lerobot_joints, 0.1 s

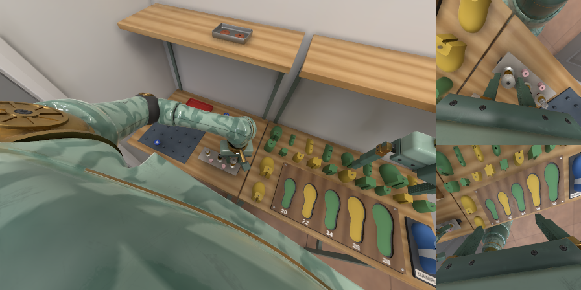R joints 98 55 -93 117 127 -108 96, 405 -242 292, 0 0 -100, 0 -100 0, 110. L joints 51 34 -79 112 88 -109 -36, 342 117 81, 0 0 -100, -55 84 0, 35. Torso joints 434. Base. Head 32 59. Camera 94 36 630, 43 27 -86, 54 -84 0
{"right_j1.pos": 97.7, "right_j2.pos": 55.2, "right_j3.pos": -93.3, "right_j4.pos": 116.8, "right_j5.pos": 127.1, "right_j6.pos": -108.3, "right_j7.pos": 96.2, "right_grip.pos": 100, "left_j1.pos": 50.7, "left_j2.pos": 33.6, "left_j3.pos": -79.3, "left_j4.pos": 112.4, "left_j5.pos": 87.8, "left_j6.pos": -109.5, "left_j7.pos": -36.1, "left_grip.pos": 32, "t1.pos": 434.3, "forward.pos": 0.0, "left.pos": 0.0, "turn_left.pos": 0.0, "pan.pos": 32.5, "tilt.pos": 59.3}

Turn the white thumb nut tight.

{"right_j1.pos": 97.7, "right_j2.pos": 55.2, "right_j3.pos": -93.3, "right_j4.pos": 116.8, "right_j5.pos": 127.1, "right_j6.pos": -108.3, "right_j7.pos": 96.2, "right_grip.pos": 100, "left_j1.pos": 50.6, "left_j2.pos": 33.5, "left_j3.pos": -79.3, "left_j4.pos": 112.3, "left_j5.pos": 87.7, "left_j6.pos": -109.5, "left_j7.pos": -5.4, "left_grip.pos": 32, "t1.pos": 434.2, "forward.pos": 0.1, "left.pos": 0.0, "turn_left.pos": 0.0, "pan.pos": 32.4, "tilt.pos": 59.2}
